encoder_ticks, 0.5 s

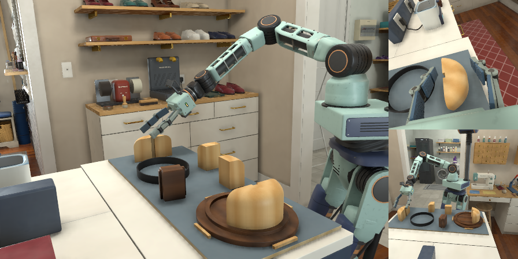R joints 58 68 59 104 19 -3 90, 701 -8 988, 71 43 -55, 53 -85 1, 83. Torso joints 433. Camera 474 1128 1259, 6 -97 -23, -100 -5 -4
2702,2820,2720,3226,2267,2019,3069,83,433

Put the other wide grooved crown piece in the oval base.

2701,2912,2715,3205,2230,1989,3029,83,433
